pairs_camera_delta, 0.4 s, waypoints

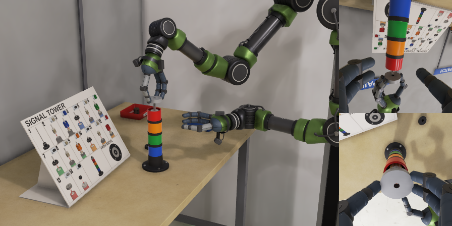R -54 -56 1647, 4 95 30, 56 -27 78, 43, tips 0 -30 145, 12 30 146, -12 31 146. L 60 34 1671, -100 -1 5, -6 33 -94, 65, tips 0 42 146, 12 -40 146, -12 -40 146. Base. Camera 744, -1 -95 -32

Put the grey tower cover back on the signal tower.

R: position x=+0 y=+12 z=+4 rotation rx=+0.2 ry=+0.0 rz=+0.0 grip=-15 thumb thumb_x=+0 thumb_y=+14 thumb_z=-3 index index_x=+0 index_y=-10 index_z=-2 middle middle_x=+0 middle_y=-14 middle_z=-3 | L: grip=+1 thumb thumb_x=+0 thumb_y=+0 thumb_z=+0 | base forward=+0 left=+0 turn_left=+0.0
